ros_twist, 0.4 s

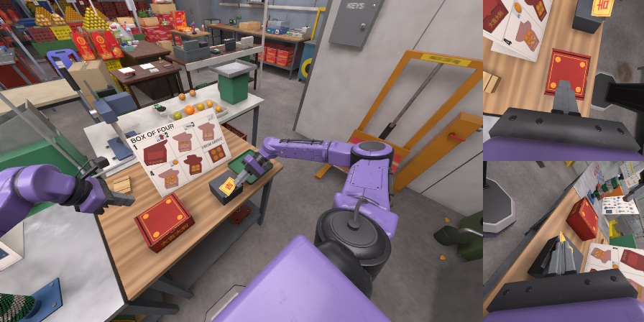R 447 -290 919, 3 86 -50, 45 44 78, 0. L 542 70 1023, 5 -47 -88, -99 -11 1, 0. Base. Head -38 46. Camera 114 -50 1480, 54 -43 -72, -62 -79 0

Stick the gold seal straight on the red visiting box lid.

right_twist: {linear: {x: 0.036, y: 0.018, z: 0.049}, angular: {x: -0.07, y: 0.14, z: 0.00}}
right_gripper: {position: 0.000}
left_twist: {linear: {x: 0.000, y: 0.000, z: 0.000}, angular: {x: 0.00, y: 0.00, z: 0.00}}
left_gripper: {position: 0.000}
cmd_vel: {linear: {x: 0.000, y: 0.000}, angular: {z: 0.000}}
head: {pan: 0.00, tilt: 0.00}
